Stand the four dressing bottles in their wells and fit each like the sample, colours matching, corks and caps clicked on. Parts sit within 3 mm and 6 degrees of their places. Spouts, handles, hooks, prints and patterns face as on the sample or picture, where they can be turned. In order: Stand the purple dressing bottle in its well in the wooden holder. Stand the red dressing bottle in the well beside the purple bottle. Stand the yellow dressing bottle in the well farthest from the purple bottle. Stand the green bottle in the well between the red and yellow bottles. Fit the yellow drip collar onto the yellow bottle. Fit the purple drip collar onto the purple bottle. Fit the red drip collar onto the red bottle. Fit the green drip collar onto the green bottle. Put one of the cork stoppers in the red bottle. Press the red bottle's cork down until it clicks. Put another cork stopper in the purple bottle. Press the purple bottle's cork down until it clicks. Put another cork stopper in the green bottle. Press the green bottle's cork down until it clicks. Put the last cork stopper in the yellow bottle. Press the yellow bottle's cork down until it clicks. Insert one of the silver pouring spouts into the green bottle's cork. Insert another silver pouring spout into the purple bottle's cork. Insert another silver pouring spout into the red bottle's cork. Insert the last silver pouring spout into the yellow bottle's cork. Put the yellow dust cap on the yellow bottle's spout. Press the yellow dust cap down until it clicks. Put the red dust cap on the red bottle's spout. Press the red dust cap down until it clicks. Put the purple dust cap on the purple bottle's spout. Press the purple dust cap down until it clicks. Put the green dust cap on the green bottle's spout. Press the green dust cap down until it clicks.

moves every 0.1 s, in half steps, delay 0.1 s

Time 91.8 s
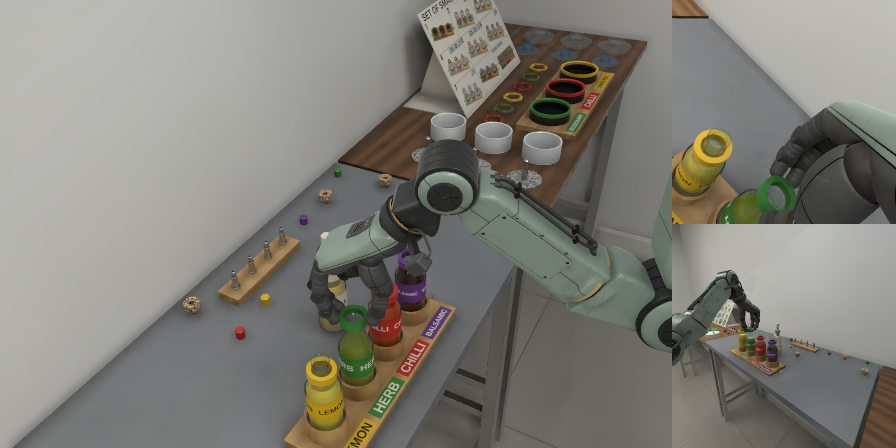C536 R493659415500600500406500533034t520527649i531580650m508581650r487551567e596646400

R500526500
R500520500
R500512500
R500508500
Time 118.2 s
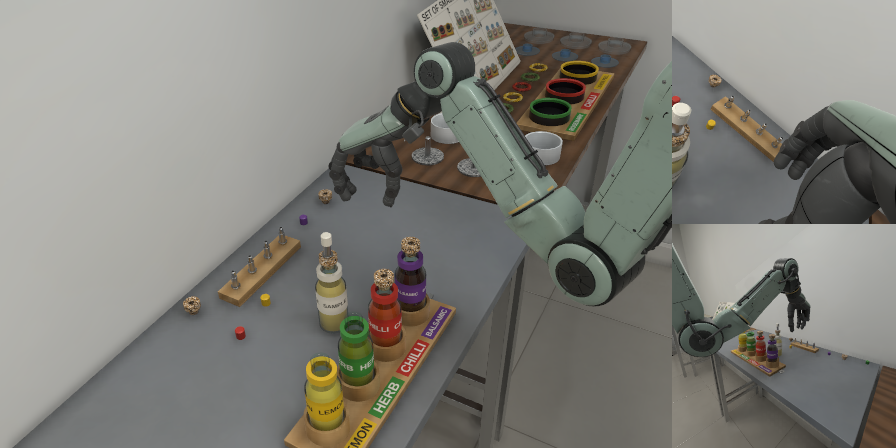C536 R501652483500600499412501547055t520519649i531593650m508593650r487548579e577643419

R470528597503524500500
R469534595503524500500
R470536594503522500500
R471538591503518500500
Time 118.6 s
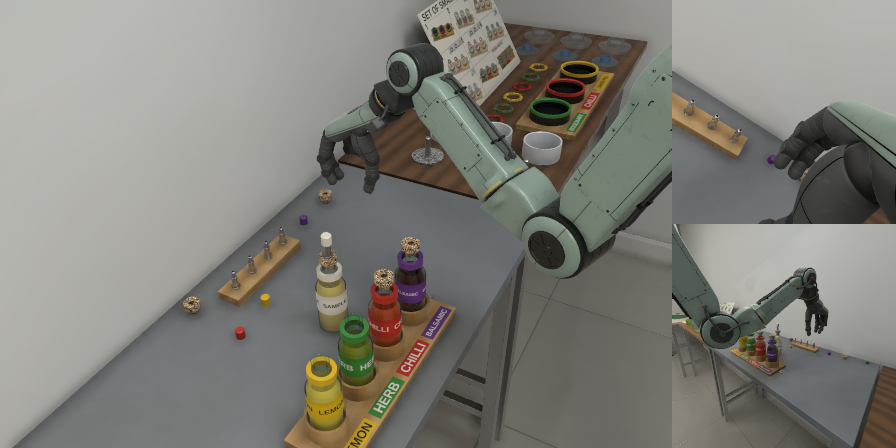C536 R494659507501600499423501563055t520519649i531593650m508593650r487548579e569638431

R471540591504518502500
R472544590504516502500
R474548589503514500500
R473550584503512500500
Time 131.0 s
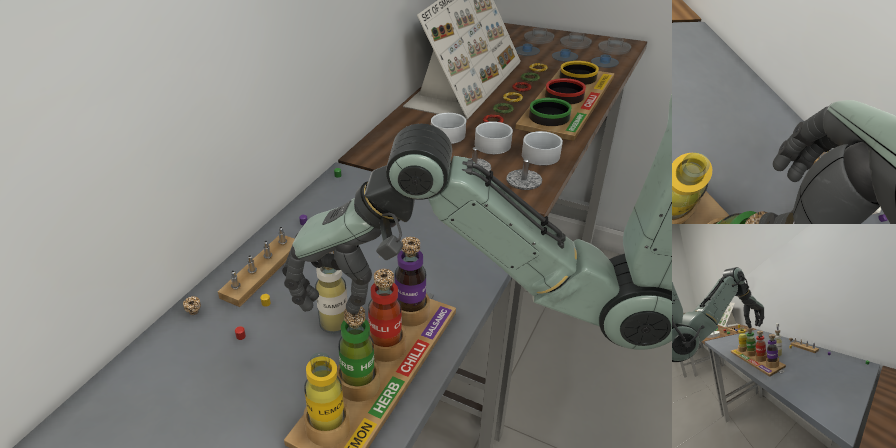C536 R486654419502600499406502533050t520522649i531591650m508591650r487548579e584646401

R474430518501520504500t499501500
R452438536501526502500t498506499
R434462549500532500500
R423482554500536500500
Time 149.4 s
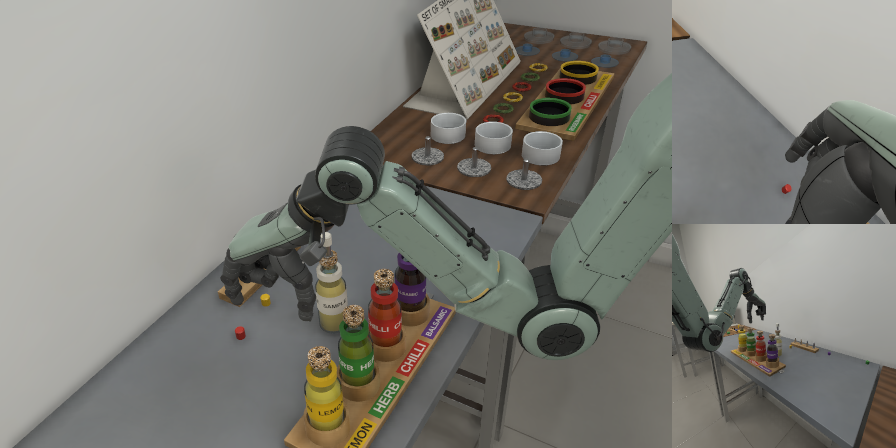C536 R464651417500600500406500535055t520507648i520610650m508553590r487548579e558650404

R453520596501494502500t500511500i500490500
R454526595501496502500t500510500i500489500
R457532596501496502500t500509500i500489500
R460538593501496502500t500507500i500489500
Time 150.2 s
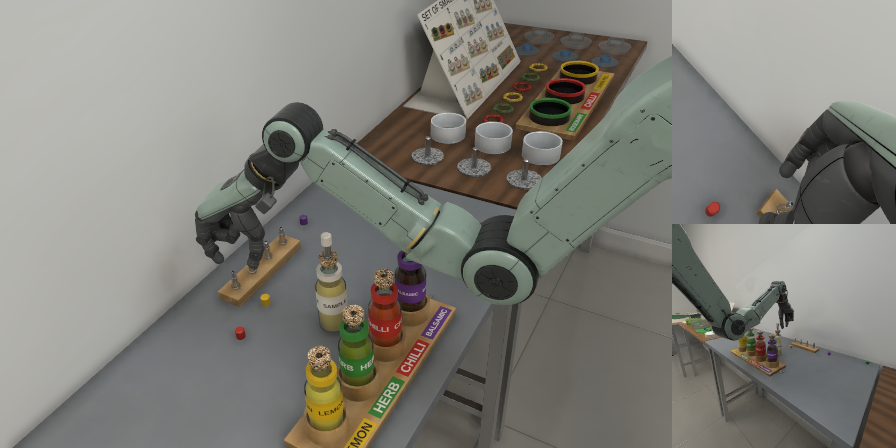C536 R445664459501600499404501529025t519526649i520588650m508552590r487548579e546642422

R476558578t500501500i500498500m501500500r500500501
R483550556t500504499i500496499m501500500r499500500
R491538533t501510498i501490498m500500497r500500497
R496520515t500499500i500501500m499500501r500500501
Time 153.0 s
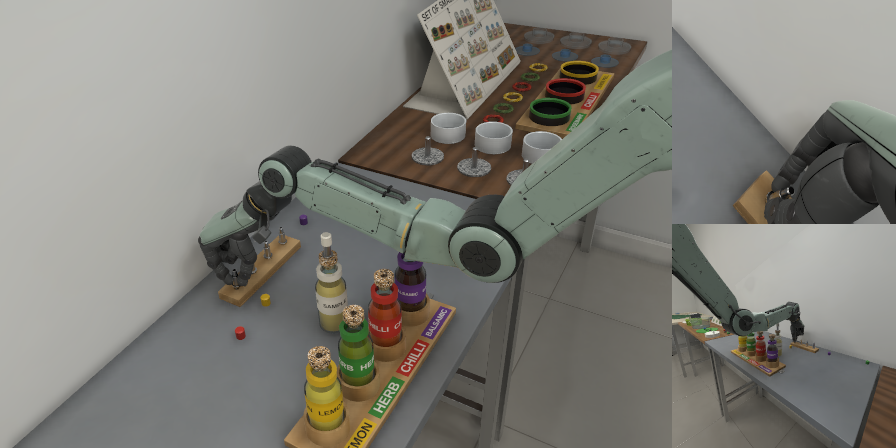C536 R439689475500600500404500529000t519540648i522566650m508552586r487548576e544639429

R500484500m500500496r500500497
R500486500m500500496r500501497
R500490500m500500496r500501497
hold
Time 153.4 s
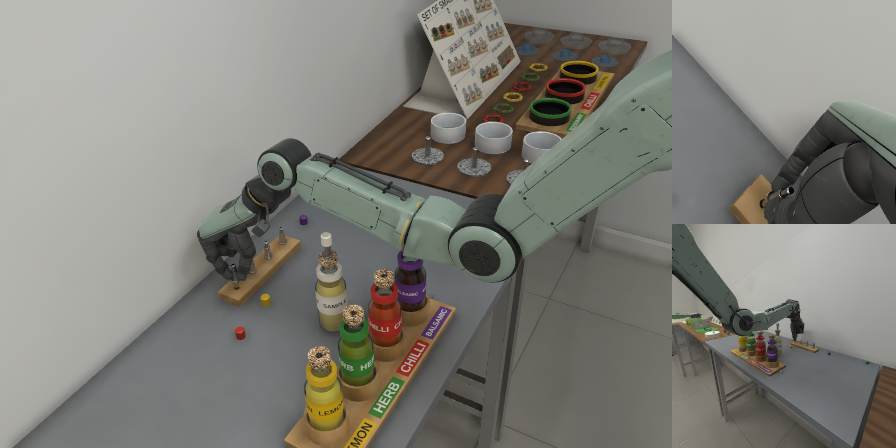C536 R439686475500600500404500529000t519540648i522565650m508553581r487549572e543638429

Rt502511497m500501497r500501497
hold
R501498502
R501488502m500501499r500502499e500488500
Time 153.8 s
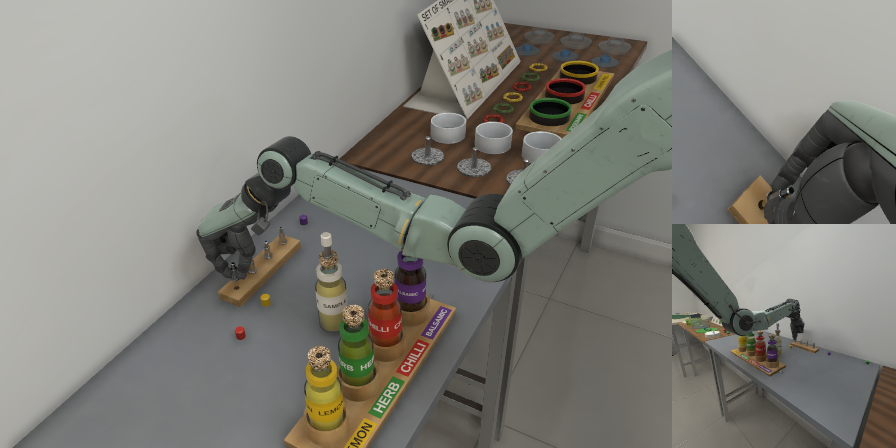C536 R439686475500600500404500529000t519540648i522565650m508553577r486550569e543638429

R500474500e500472500
R500462500e500460500
R500458500e500458500
R500464500e500462500
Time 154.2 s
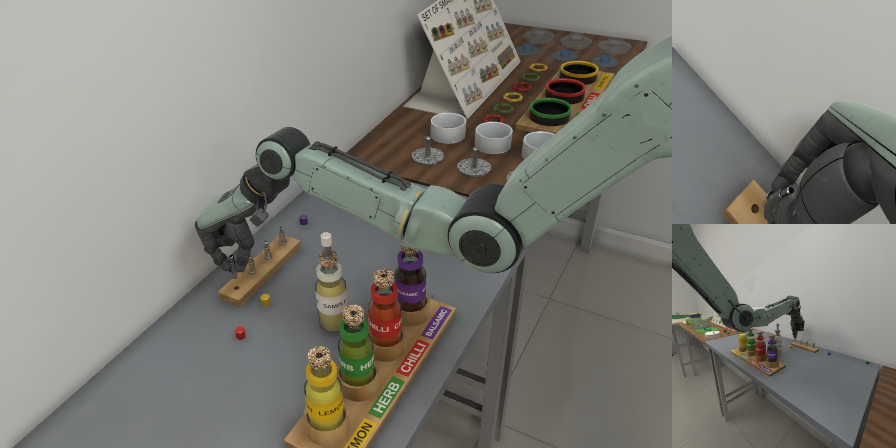C536 R439680475500600500404500529001t519540648i522565650m508554576r486552568e543633429

R500480500e500478500
hold
hold
hold
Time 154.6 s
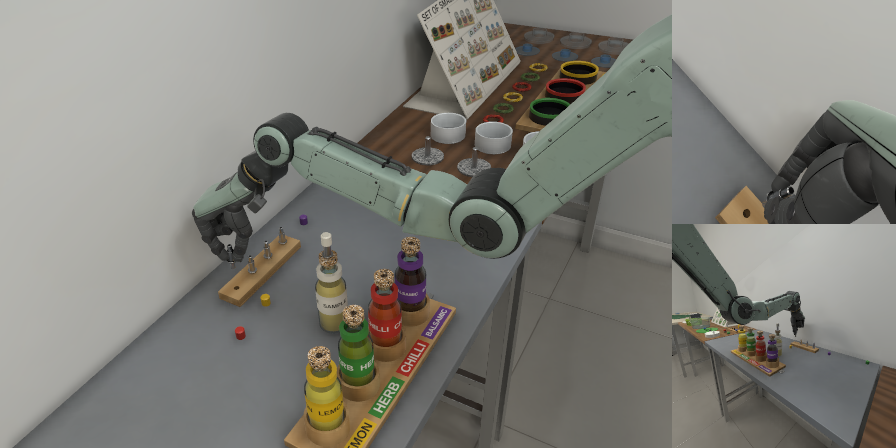C536 R439675475500600500404500529001t519540648i522565650m508554576r486552568e543628429

hold
R509486489
R521472473500498500500
R535456456500494500500
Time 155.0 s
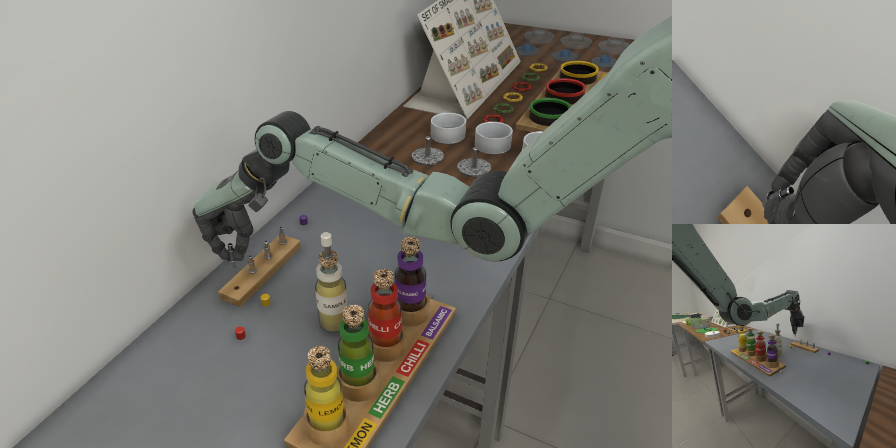C536 R440673474500600500404500529001t519540648i522565650m508554576r486552568e544629428

R546442444500492500500
R555438435499490498500
R560438432499490498500
R562442432499488498500
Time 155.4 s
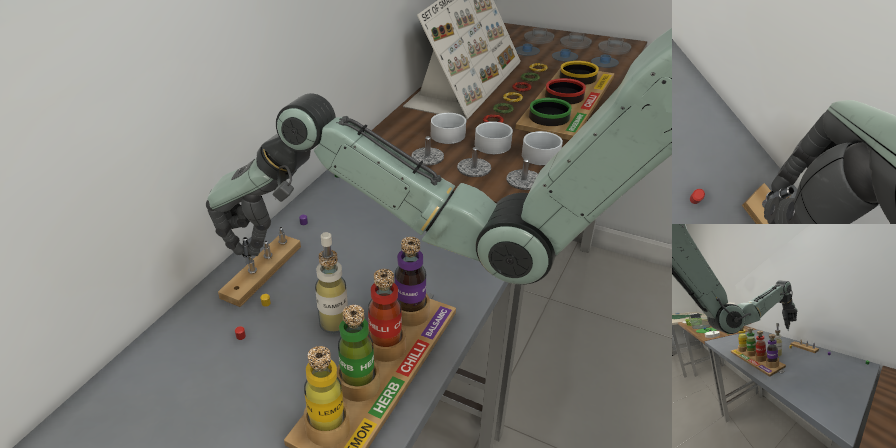C536 R451661461499600501403499523001t519540648i522565650m508554576r486552568e552634422

R563446429498488497500
R565448428498488497500
R567452429498486497500
R569458428498486497500
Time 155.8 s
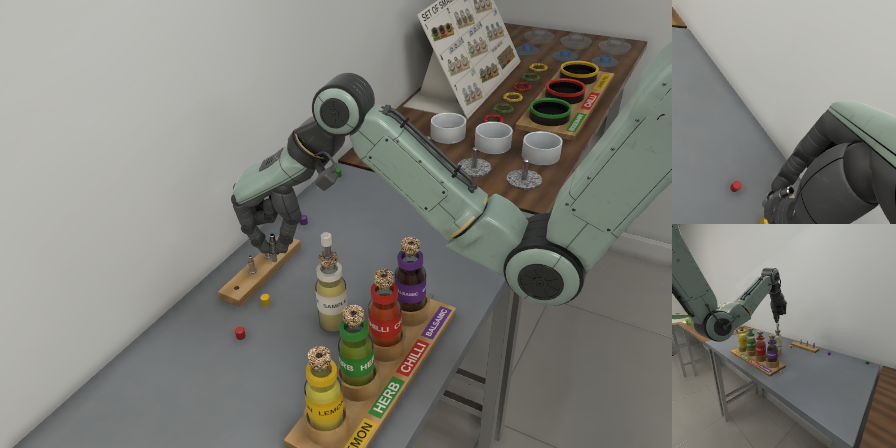C536 R467647444499600501401499513001t519540648i522565650m508554576r486552568e562640415

R571462426499486498500
R574470424499488498500
R576478423498488497500
R573494427498490497500
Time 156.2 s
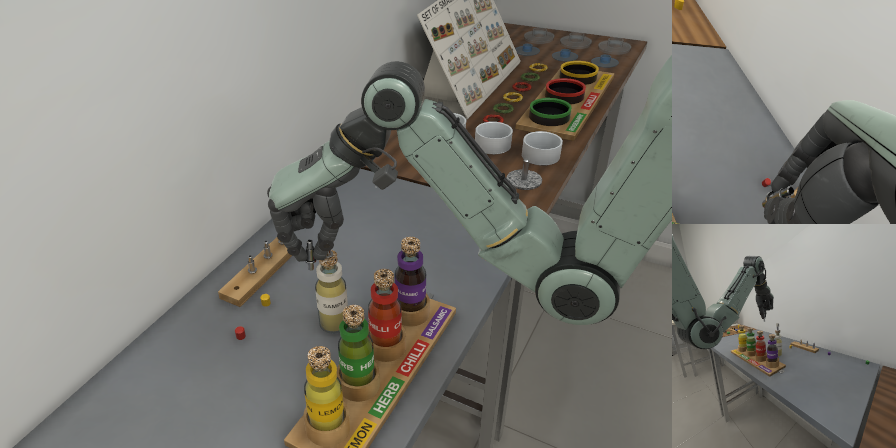C536 R481641430499600501400499505001t519540648i522565650m508554576r486552568e569642410

R567510436498492497500
R550524456499492498500
R527530476
R509522491
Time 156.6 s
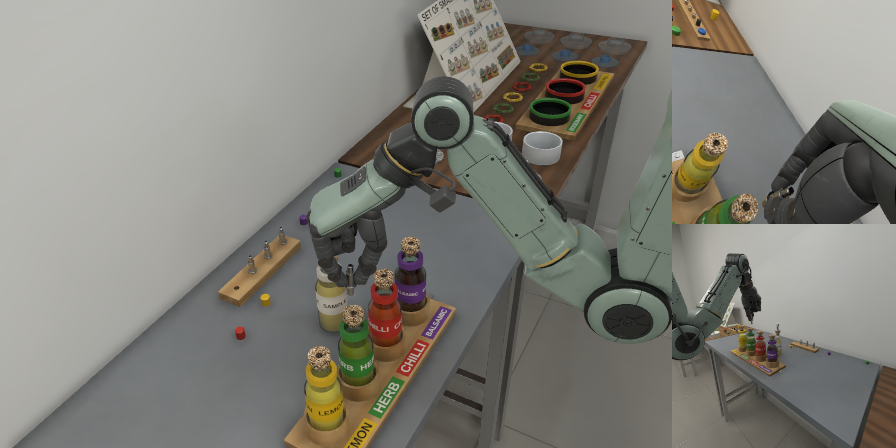C536 R494645417499600501400499499001t519540648i522565650m508554576r486552568e585646403

R500510497496500498500t503512496i502489496
hold
hold
R497506495499500496500
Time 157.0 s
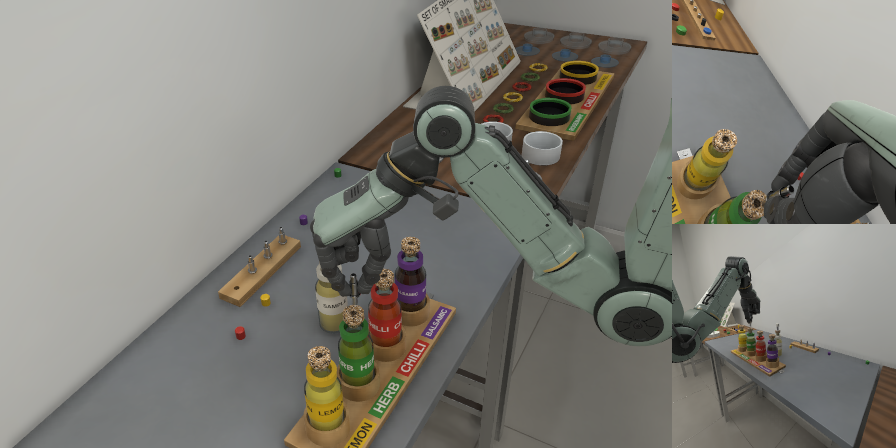C536 R494646417500600499400500499000t520541648i522566650m508554576r486552568e585646403

R492512489498500494500
R493512490499500496500
R498510497
R500508500
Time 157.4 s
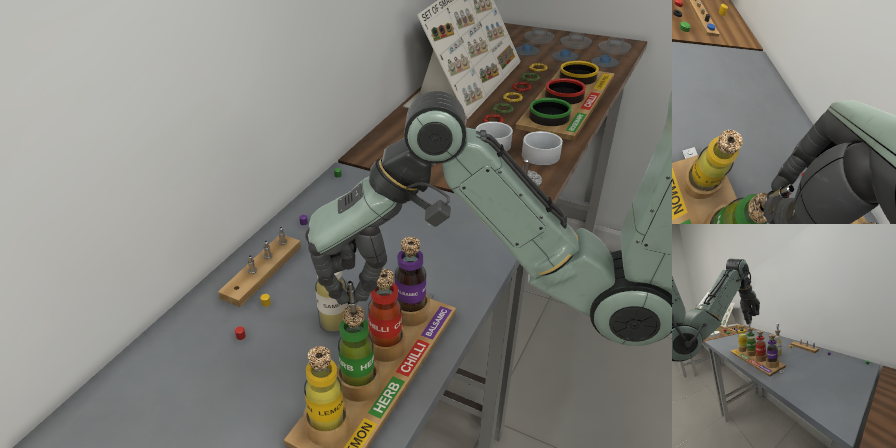C536 R493648415504600499400504499000t521541648i522566650m508554576r486552568e584645403

R501506502
R500506500
R500508500
hold
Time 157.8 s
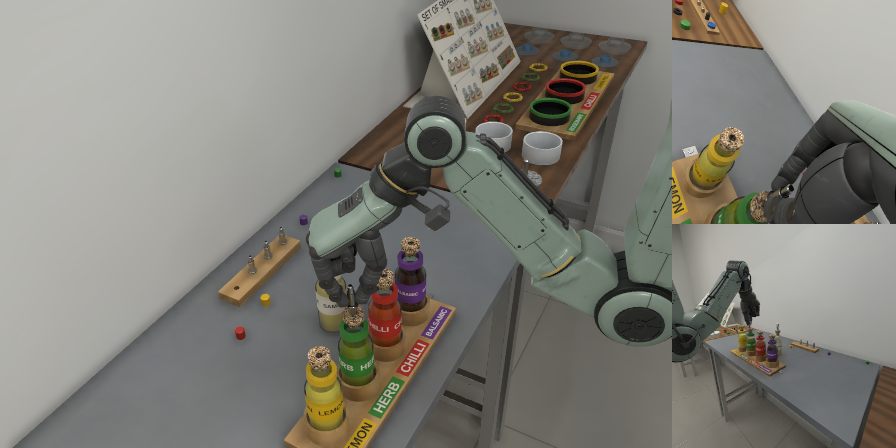C536 R493650415503600499400503499000t521541648i522566650m508554576r486552568e585646402

Rt502510497
hold
hold
R500506500
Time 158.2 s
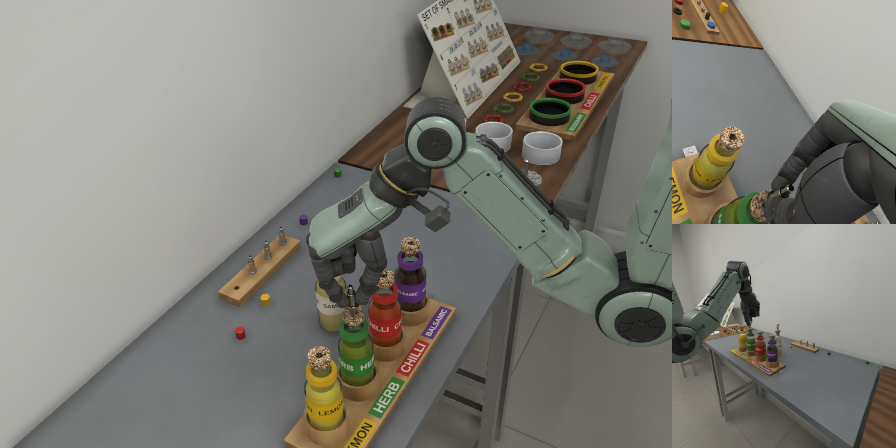C536 R493650415503600499400503499000t521541648i522566650m508554576r486552568e585646402

R500510500
R502512499
R502516499
R500518500
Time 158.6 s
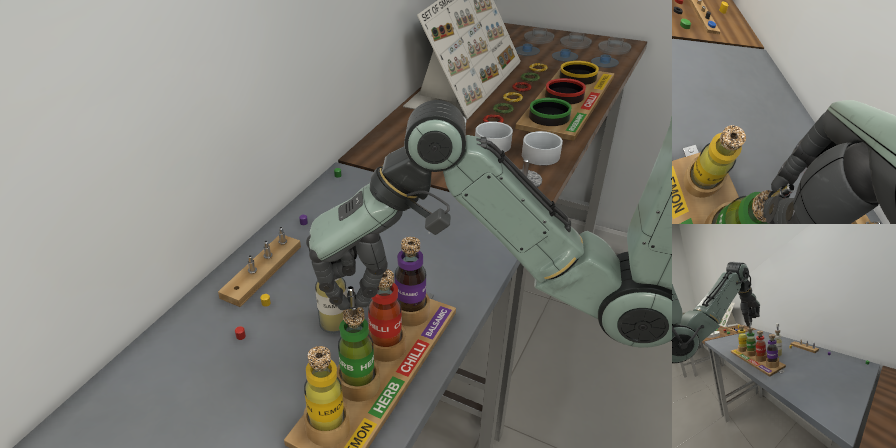C536 R493651415503600499400503499000t521541648i522565650m508554576r486552568e586646402

R501522502
R501524502
R501526502
R501526502t500510497i502488496
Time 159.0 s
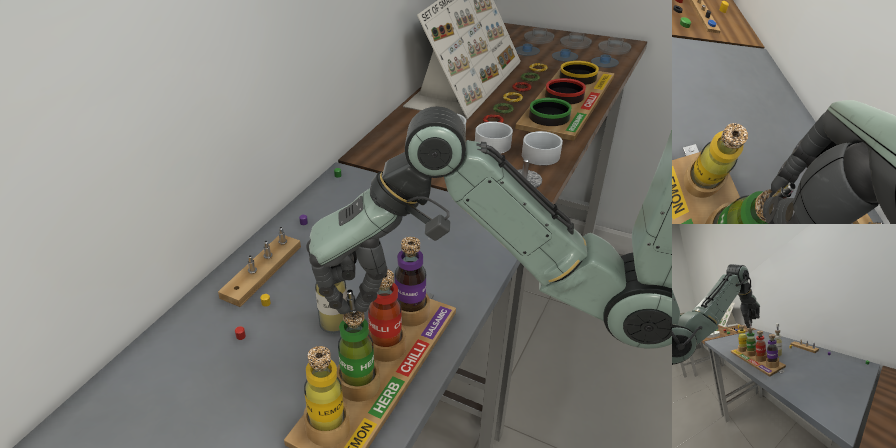C536 R493653415502600499400502499000t521540648i522565650m508554576r486552568e587646402

R503526500
hold
hold
R503510500t500505499i501495498
R503502500t500501500i500500499
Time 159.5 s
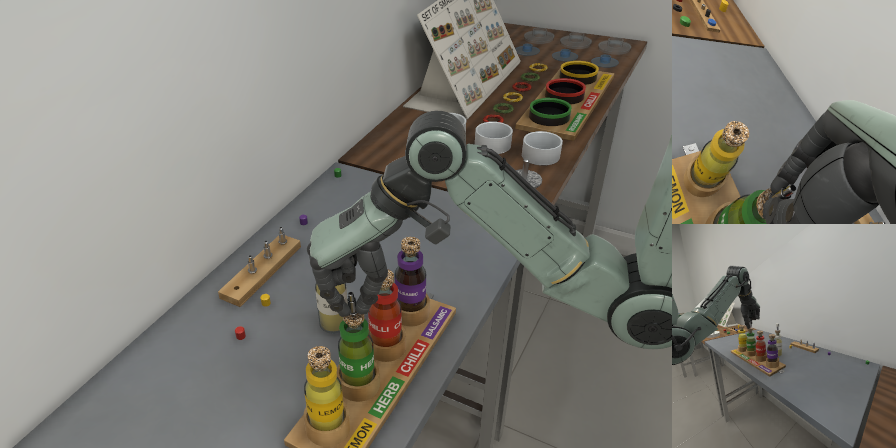C536 R493654415502600499400502499001t521539648i523564650m508554576r486552568e588646401

R500502500t500499500i500501500
R500502500
Rt500499500i500501500
Rt500499500
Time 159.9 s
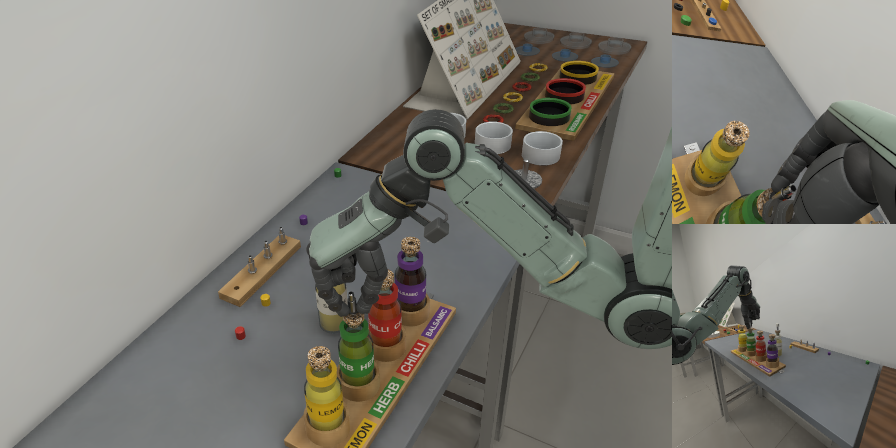C536 R493654415503600499400503499003t521538648i523566650m508554576r486552568e588646402

hold
R500488500t500496500i499503500
R500470500t500493500i498512500m500501504r500498505
R500454503t499489501i497518500m500498508r500497508
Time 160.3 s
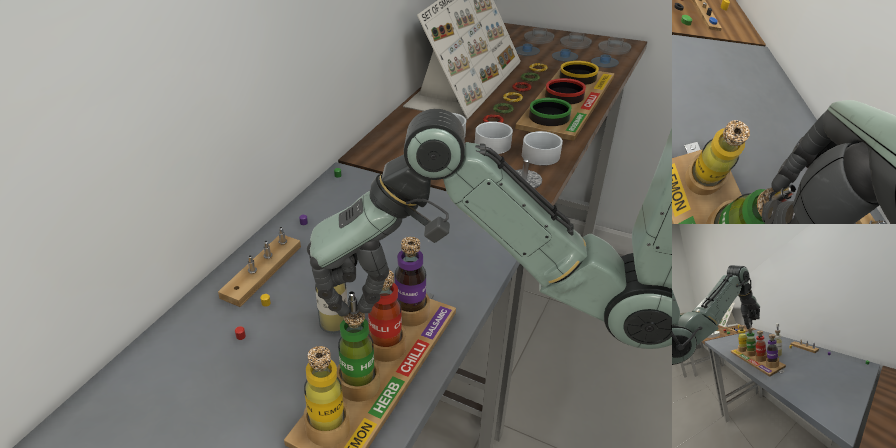C536 R493652415503600499400503499007t520535648i522568650m508554576r486552568e586646402

R497448507t499491500i498514500m500496507r500497508
R485454527500504500500m500499507r500499506
R470460555500508500500t500499500r500500504
R460472579500510500500t500501500m500502504r500500503
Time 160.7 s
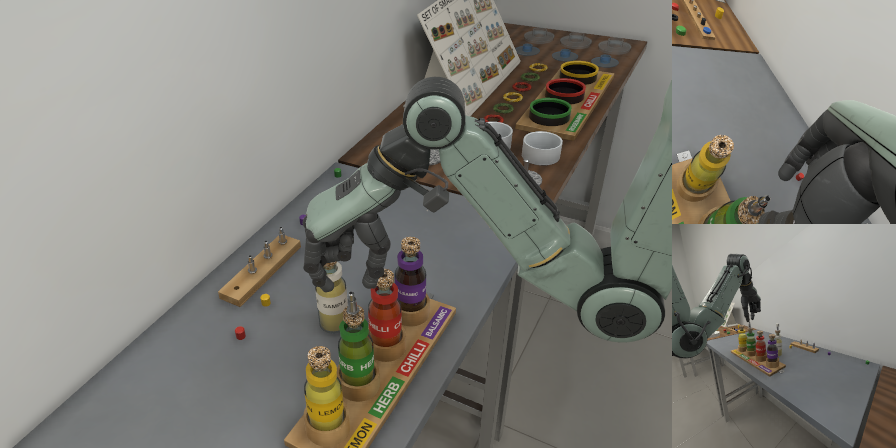C536 R492643418503600499400503500023t519526648i520584650m508552584r487549577e578645405

R455484592501510502500t500502500m500500503
R454496595502510503500t500502500
R455504592502512503500m500499502
R455512592502512503500
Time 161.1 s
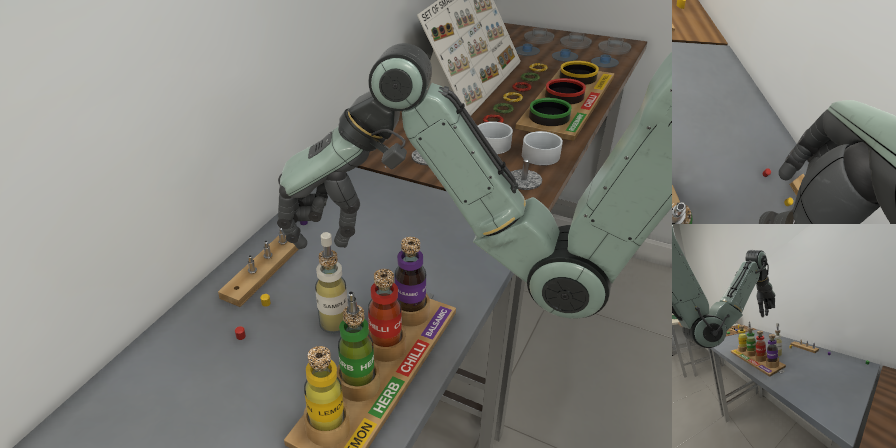C536 R481639440502600499400502509022t520527648i520585650m508552589r487549580e564640416

R455518592502512503500
R455526592502512503500
R455534590502510503500
R457540589504510502500
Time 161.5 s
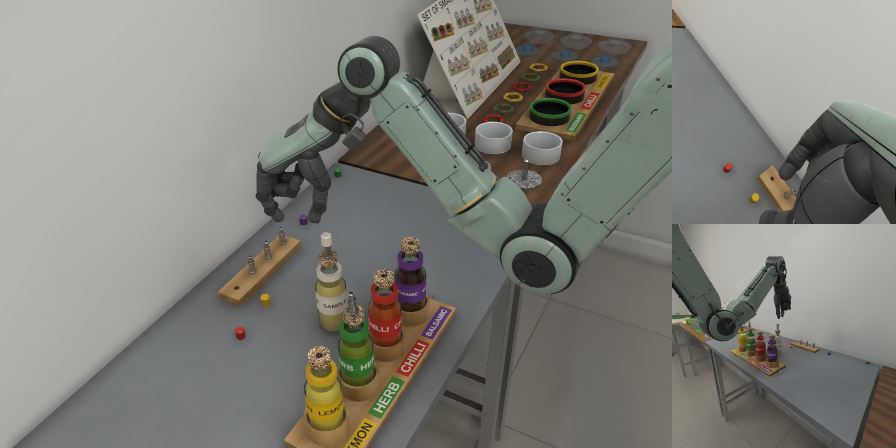C536 R471643460501600499401501517021t520528648i520585650m508552590r487549580e558637424

R457544586503510500500
R460550582501508502500
R461558581502508503500
R463564577504506502500
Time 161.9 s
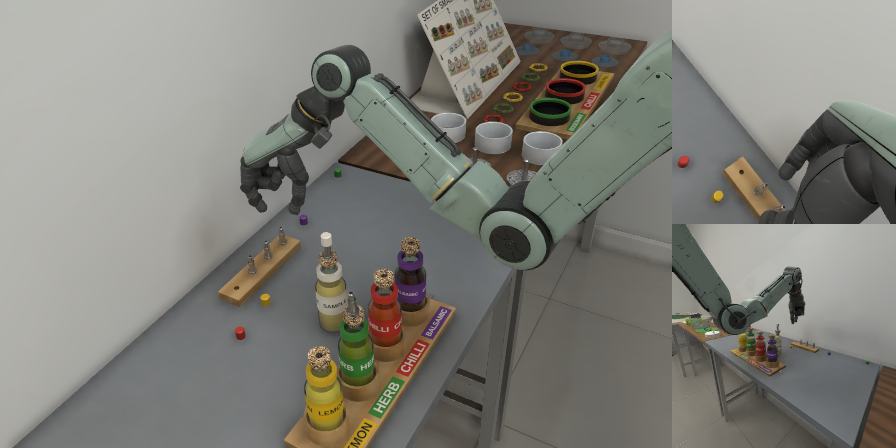C536 R462653479501600499403501524021t520528648i520585650m508552590r487549580e553632431

R465568573504506502500
R469576563
R473582553501504502500
R482570537
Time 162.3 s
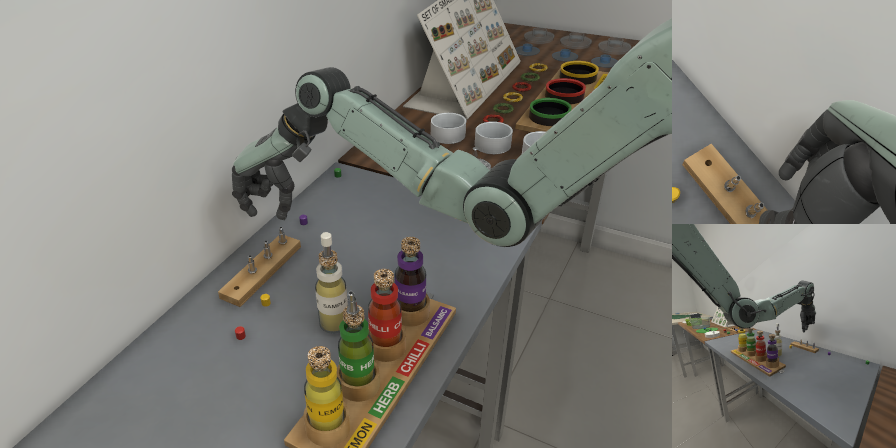C536 R455667493501600499404501527021t520528648i520585650m508552590r487549580e549628437

R491554518
R498532504
R500512497
hold
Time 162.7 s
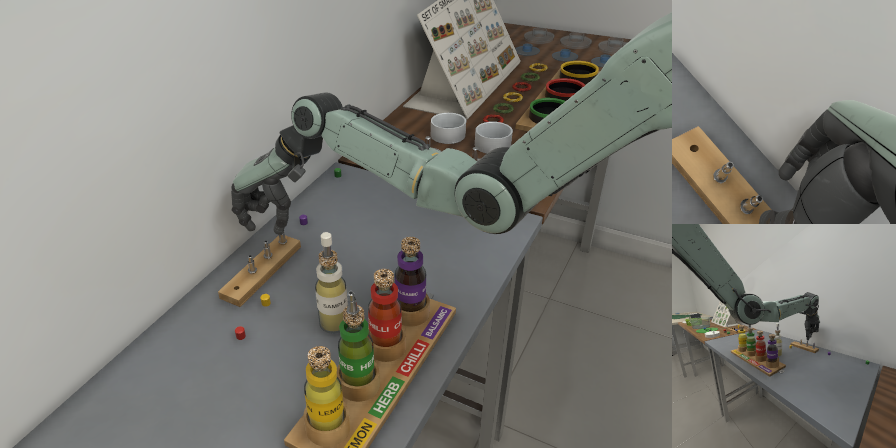C536 R452679499501600499404501528021t520528648i520585650m508552590r487549580e548626439

hold
hold
hold
R499514496t500501500i500499500
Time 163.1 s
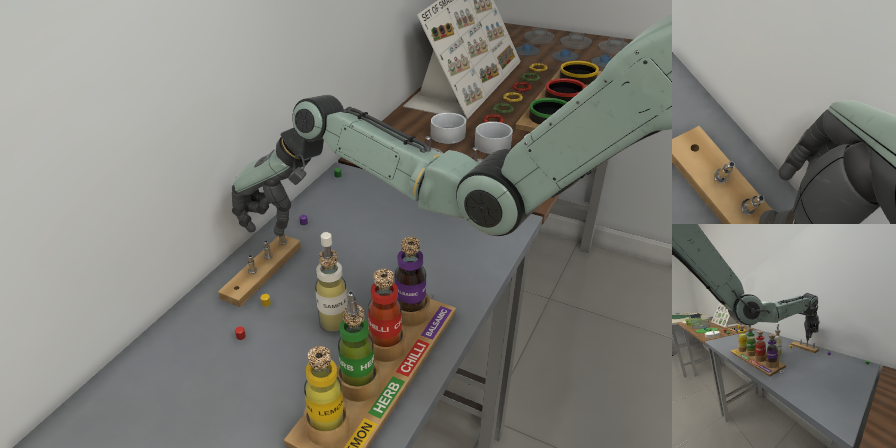C536 R452679499500600500404500528021t520528648i520585650m508552590r487549580e548627439

R499528491t500504500i500496500
R499538491
R498538494t500504500i500496500
R499534496t499503500i500496500
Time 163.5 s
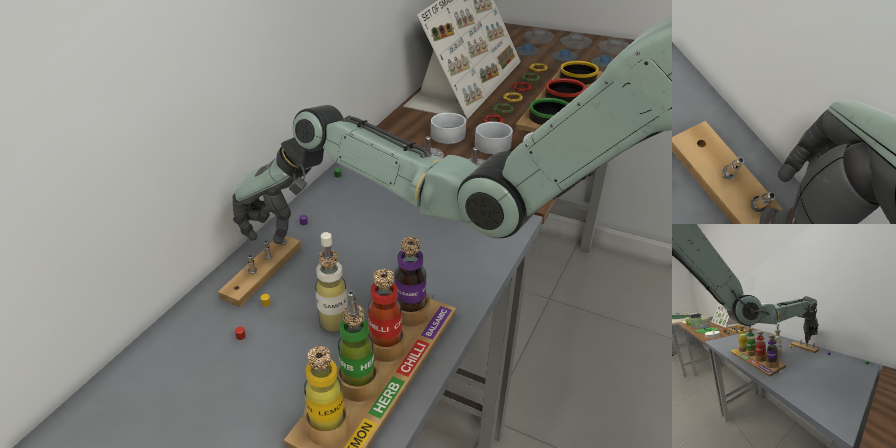C536 R452684497500600500404500528017t520531648i520582650m508552590r487549580e548627438

R500524497t500503500
R499514498t500503500i501496500
R500510500t500503500i500496500
Rt500503500i500496500
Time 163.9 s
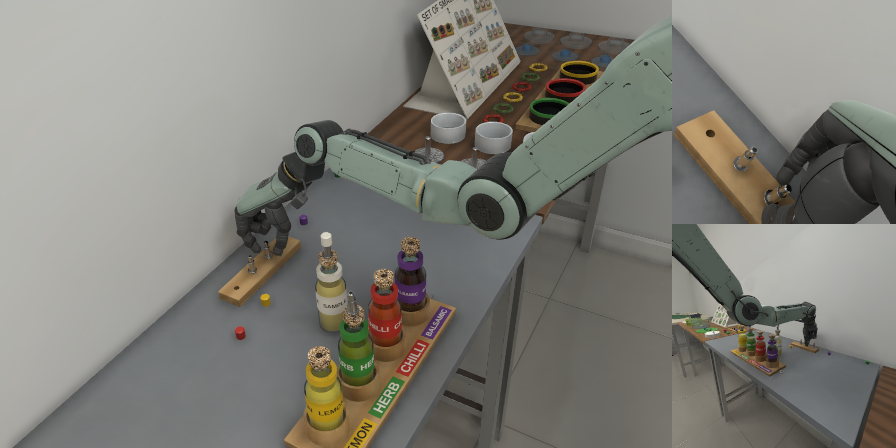C536 R452690497500600500404500528011t520535648i521577650m508552590r487549580e548627438

Rt500503500i500496500
Rt500503500i501496500
Rt500504500i501496500
Ri501496500
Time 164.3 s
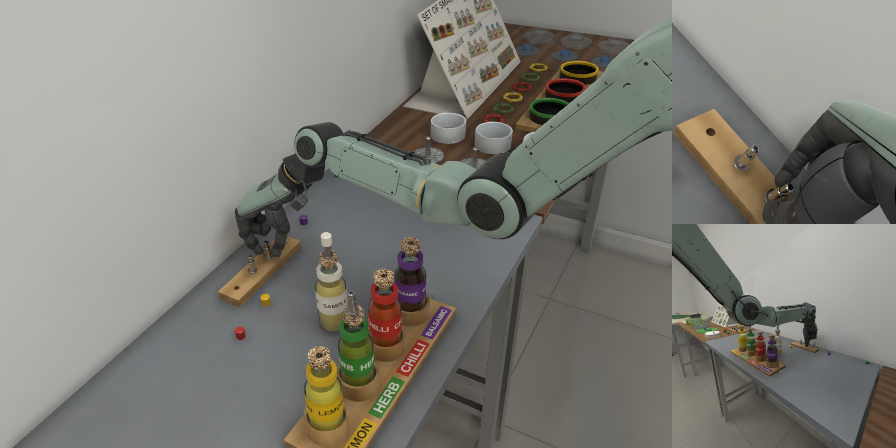C536 R452691497500600500404500528005t520538648i521573650m508552590r487549580e548627438

Rt500504500i500496500
Rt500504500i500496500
R500496500t500501500i500499500
R500492500t500505498i501494498m500500498r500500498
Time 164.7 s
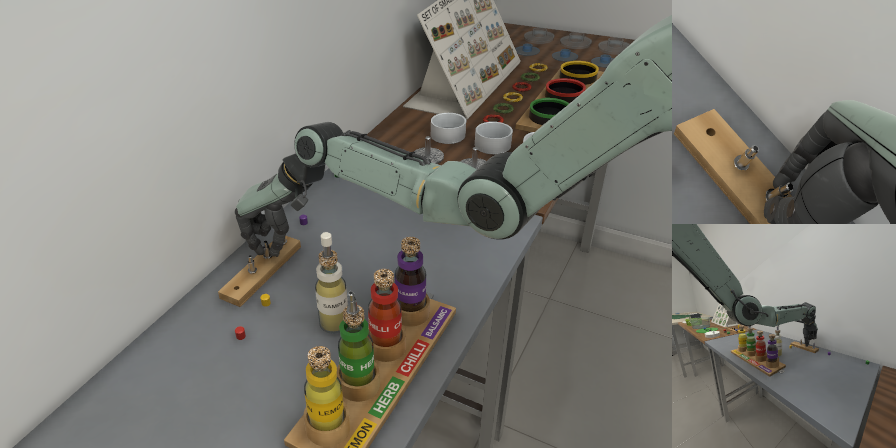C536 R452690497500600500404500528001t520541649i522569650m508552590r487549580e548627438

R500486500t501510497i502489496m500499496r500500496
R500480500t501512496i502489496
R503474498t502512496i502488496m500500496r500500496
R510464493m500500496r500500497
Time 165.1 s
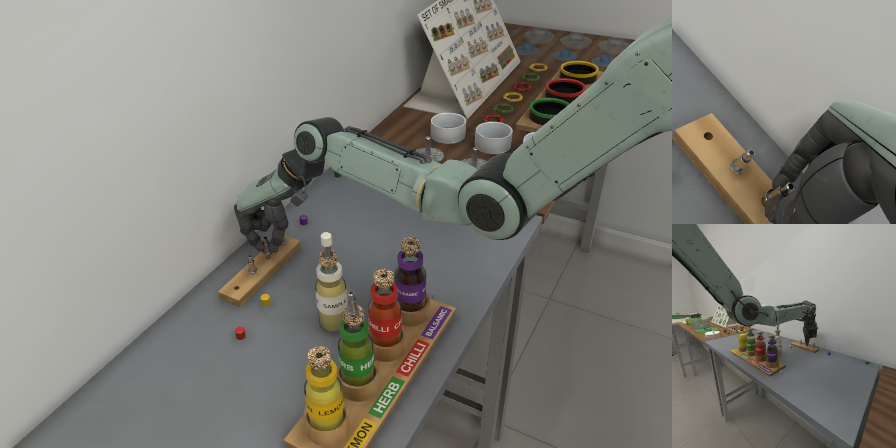C536 R452688497500600500404500528000t519542648i522568650m508551586r487549576e548627438

R521454485m500500496r500500497
R539442473m500500496r500501497
R552436463500498500500
R560434460m500500496r500501497
